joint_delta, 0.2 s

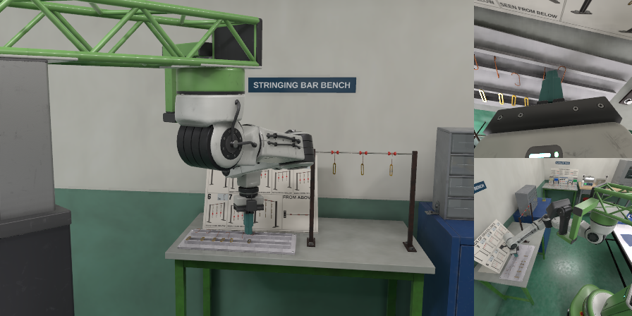R joints -5 82 -105 78 85 -74 -156, 824 368 852, 0 0 -100, 87 -49 0, 0. Torso joints 428. Base. Camera -325 -743 1337, 69 71 -14, 71 -70 0

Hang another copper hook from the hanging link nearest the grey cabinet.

R516507488537498508521501 B500500500
